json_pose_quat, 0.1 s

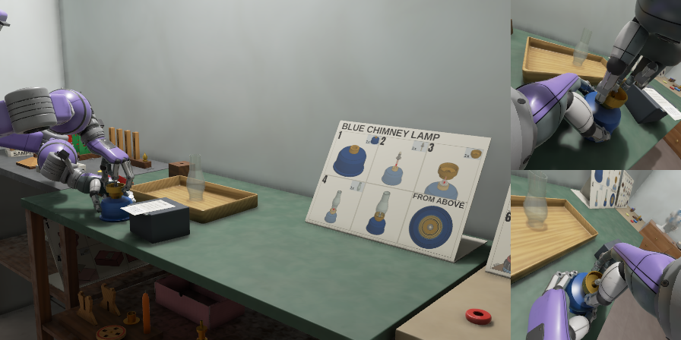R 551 -104 89, 0 1 -100, 76 -65 0, 47, tips 15 13 125, 24 74 125, 7 76 126, -11 43 56. L 543 -97 32, 28 -79 -54, -94 -33 0, 79, tips 15 -1 125, 24 -95 126, 6 -96 125, -10 -43 56. Base. Camera 484 -1656 482, 28 93 -22, 96 -29 0
{"right": {"position": [0.551, -0.104, 0.089], "rotation": [0.003, -0.908, -0.419, -0.002], "gripper": 0.047, "thumb": [0.015, 0.013, 0.125], "index": [0.024, 0.074, 0.125], "middle": [0.007, 0.076, 0.126], "ring": [-0.011, 0.043, 0.056]}, "left": {"position": [0.543, -0.097, 0.032], "rotation": [0.277, 0.718, -0.506, 0.389], "gripper": 0.079, "thumb": [0.015, -0.001, 0.125], "index": [0.024, -0.095, 0.126], "middle": [0.006, -0.096, 0.125], "ring": [-0.010, -0.043, 0.056]}, "base": [0.000, 0.000, 0.000]}

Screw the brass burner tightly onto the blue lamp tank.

{"right": {"position": [0.551, -0.105, 0.089], "rotation": [0.000, -0.977, -0.214, -0.001], "gripper": 0.044, "thumb": [0.015, 0.015, 0.125], "index": [0.023, 0.073, 0.125], "middle": [0.007, 0.074, 0.125], "ring": [-0.010, 0.042, 0.061]}, "left": {"gripper": 0.065, "thumb": [0.017, -0.038, 0.121], "index": [0.023, -0.078, 0.127], "middle": [0.006, -0.078, 0.124]}}
